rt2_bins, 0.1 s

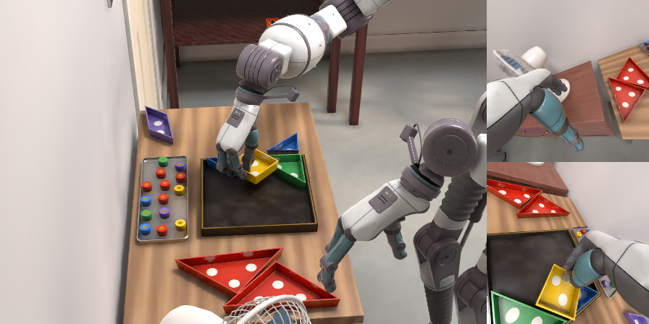R 580 -218 66, -13 -4 -99, 92 37 -13, 0, tips 22 48 153, 30 66 155, 6 67 154. L 591 317 247, 0 0 -100, -100 0 0, 119, tips 21 13 152, 30 -130 154, 6 -130 154. Base. Camera 1117 1041 1132, -31 -73 -61, -91 40 -1

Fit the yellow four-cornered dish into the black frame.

0 128 128 125 128 128 128 255 128 128 128 128 128 128 128 128 128 128 128 128 128 128 128 0 128 128 128 128 128 128 128 128 128 128 128 128
